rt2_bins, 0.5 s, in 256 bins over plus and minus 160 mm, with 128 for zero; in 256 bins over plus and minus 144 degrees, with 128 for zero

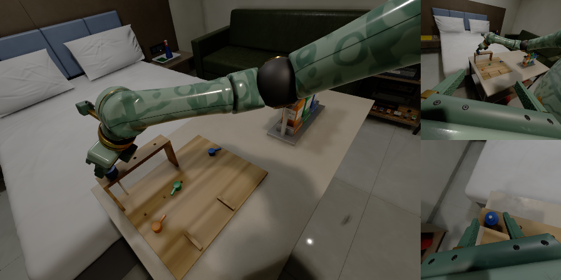R 609 -463 176, 58 -22 -78, -36 -93 -1, 52. L 395 108 425, 14 -93 -35, -99 -13 -6, 110. Base. Camera 350 -117 509, -1 -74 -67, -99 12 -12

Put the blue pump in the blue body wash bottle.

0 137 125 111 128 128 128 133 128 128 128 128 128 128 0 128 128 128
